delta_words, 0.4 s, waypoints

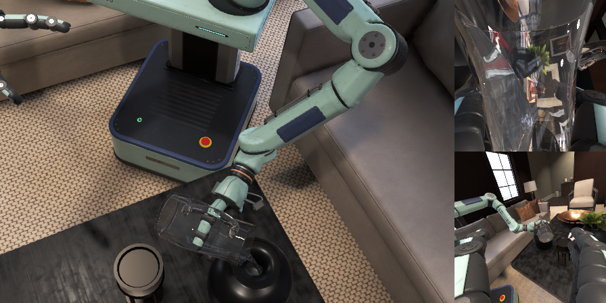R -337 811 697, 89 17 -43, -46 28 -84, 152, tips 0 -92 177, 15 90 178, -15 90 178. L 31 1072 392, -45 22 -87, -22 -97 -13, 72, tips 0 50 176, 15 -41 177, -15 -48 177. Camera 1838, 7 85 52, 100 -8 0

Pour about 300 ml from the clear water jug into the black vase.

R away 1 L right 3 up 6 near 1 tipaway 1 close 15t500481497i500512499m500510500
